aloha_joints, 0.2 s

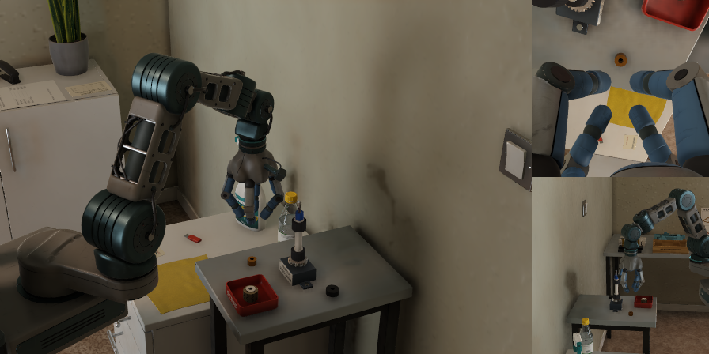R joints 67 -78 23 101 0 57 -119, 509 -82 144, 0 0 -100, -63 77 0, 34, tips 0 -26 158, 26 0 157, 0 27 157, -27 0 158. Torso joints 554. Base. Camera -509 -1151 1028, 62 63 -47, 71 -70 1
[1.173, -1.358, 0.394, 1.763, 0.005, 0.987, -2.078, 0.21, 0.000, -0.026, 0.158, 0.026, 0.000, 0.157, 0.000, 0.027, 0.157, -0.027, 0.000, 0.158, 0.554, 0.000, 0.000, 0.000]

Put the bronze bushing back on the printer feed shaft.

[1.176, -1.361, 0.492, 1.817, 0.000, 0.832, -2.073, 0.22, 0.000, -0.026, 0.158, 0.027, 0.000, 0.157, 0.000, 0.027, 0.157, -0.027, 0.000, 0.158, 0.554, 0.000, 0.000, 0.000]
